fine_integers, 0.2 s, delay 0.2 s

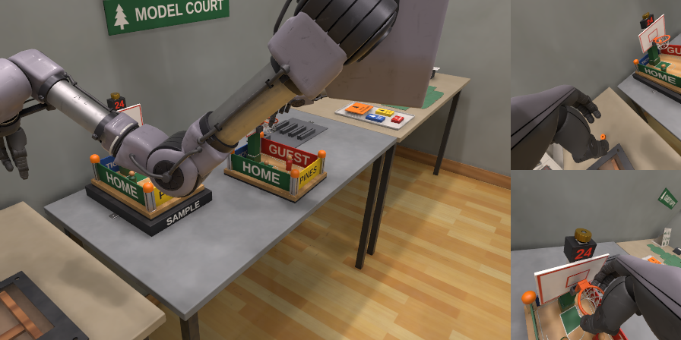R 344 -510 225, 25 8 -96, 29 -96 -1, 48, tips 15 12 124, 23 75 125, 5 75 125, -12 43 56, -28 40 51. L 658 247 362, 0 0 -100, -91 42 0, 39, tips 15 -20 124, 23 -74 125, 5 -74 125, -11 -40 66, -27 -38 60. Base. Camera -24 754 753, 28 -83 -49, -95 -32 1
34445,-51044,22517,-30340,-4509,-4096,4836,1505,1172,12437,2306,7547,12522,500,7469,12546,-1176,4261,5555,-2774,4011,5074,65770,24723,36176,16881,-26482,62,3908,1488,-2003,12399,2293,-7407,12519,500,-7416,12544,-1131,-4014,6583,-2706,-3771,5952,0,0,0

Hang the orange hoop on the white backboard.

34631,-51220,22432,-30443,-4482,-4060,3368,1606,2468,12334,2217,6865,12413,500,6860,12414,-1165,4265,5547,-2733,3939,5120,65788,24661,36174,16873,-26473,94,3917,1494,-1980,12400,2275,-7414,12517,500,-7384,12468,-1132,-4017,6552,-2712,-3744,5944,-1,-11,0
